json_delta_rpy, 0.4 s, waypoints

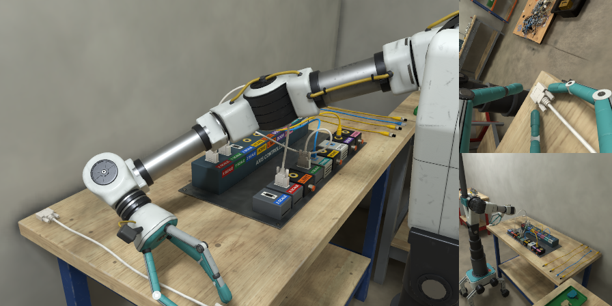R 292 198 29, -85 1 -53, 53 -1 -85, 46, tips 0 -30 199, 25 15 199, -26 14 199. Base. Camera -22 609 532, 53 -74 -41, -82 -58 0

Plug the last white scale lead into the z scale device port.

{"arm": {"position": {"x": -3.4, "y": 0.4, "z": -11.4}, "rotation": {"roll": 0.0, "pitch": 0.1, "yaw": -0.2}, "thumb": {"thumb_x": 0.0, "thumb_y": -0.2, "thumb_z": 0.0}, "index": {"index_x": 0.2, "index_y": 0.2, "index_z": 0.1}, "middle": {"middle_x": -0.3, "middle_y": 0.1, "middle_z": 0.0}}, "base": {"forward": 0.1, "left": -0.1, "turn_left": 0.0}}
